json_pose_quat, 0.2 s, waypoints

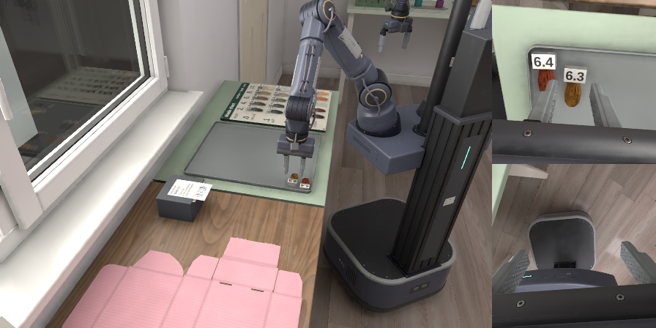R 360 -108 241, 0 0 -100, 0 -100 0, 110. L -70 559 54, 0 0 -100, 58 81 0, 38. Base. Camera -992 1068 815, 77 -29 -58, -35 -94 0
{"right": {"position": [0.360, -0.108, 0.241], "rotation": [0.000, 1.000, 0.000, -0.001], "gripper": 0.110}, "left": {"position": [-0.070, 0.559, 0.054], "rotation": [0.000, 0.306, 0.952, -0.002], "gripper": 0.038}, "base": [0.000, 0.000, 0.000]}

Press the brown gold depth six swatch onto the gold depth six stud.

{"right": {"position": [0.360, -0.109, 0.241]}, "left": {"position": [-0.069, 0.561, 0.028], "rotation": [0.001, 0.307, 0.952, -0.002]}}
